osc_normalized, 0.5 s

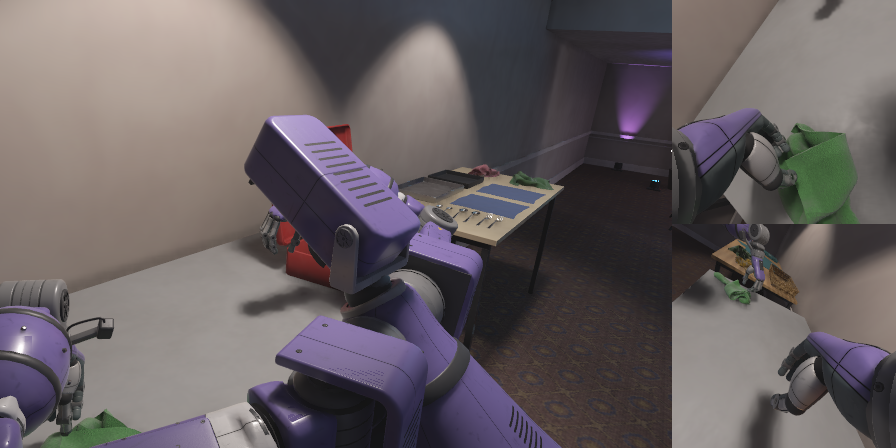R 470 -333 182, 5 7 -100, 57 81 9, 30, tips 15 25 124, 21 69 125, 4 69 125, -13 69 122. L 501 221 75, -18 18 -97, -68 69 26, 29, tips 15 -25 124, 21 -69 126, 4 -69 125, -12 -70 121. Base. Camera -65 598 604, 38 -87 -31, -90 -42 9

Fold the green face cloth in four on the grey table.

[0.000, 0.000, 0.000, 0.000, 0.000, 0.000, 0.38, 0.000, 0.000, 0.000, 0.000, 0.000, 0.000, 0.000, 0.000, 0.000, 0.000, 0.000, 0.000, 0.000, 0.003, -0.080, 0.000, 0.000, 0.000, 0.40, 0.000, 0.000, 0.000, 0.000, 0.000, 0.000, 0.000, 0.000, 0.000, 0.000, 0.000, 0.000, 0.000, 0.000, 0.000]
